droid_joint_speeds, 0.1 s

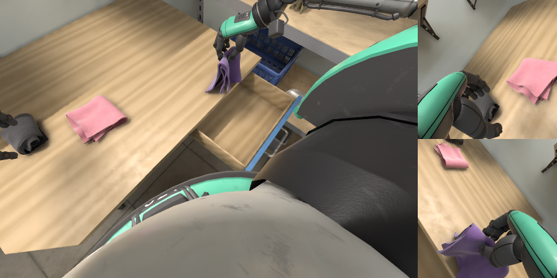R joints 42 92 -48 116 -74 42 148, 437 -314 931, 5 3 -100, 69 72 6, 4, tips 17 40 123, 25 59 126, 3 60 126, -13 53 122, -28 53 109. L joints 68 94 -74 139 47 -48 53, 424 265 954, 14 -3 -99, -98 16 -15, 62, tips 15 -9 125, 21 -86 126, 4 -86 126, -13 -86 122, -28 -88 109. Torso joints 265. Base. Head -30 62. Camera 97 -32 1294, 31 -23 -92, -50 -87 5

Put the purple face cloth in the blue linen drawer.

[-0.01, 0.74, -0.42, 0.22, 0.64, -0.64, -0.30, 1.00, 0.000, 0.000, 0.000, 0.000, 0.000, 0.000, 0.000, 0.000, 0.000, 0.000, 0.000, 0.000, 0.000, 0.000, 0.000, 0.00, 0.00, 0.00, 0.00, 0.00, 0.00, 0.00, 0.35, 0.000, 0.000, 0.000, 0.000, 0.000, 0.000, 0.000, 0.000, 0.000, 0.000, 0.000, 0.000, 0.000, 0.000, 0.000, 0.000, 0.000, 0.000, 0.00, 0.00, 0.00]
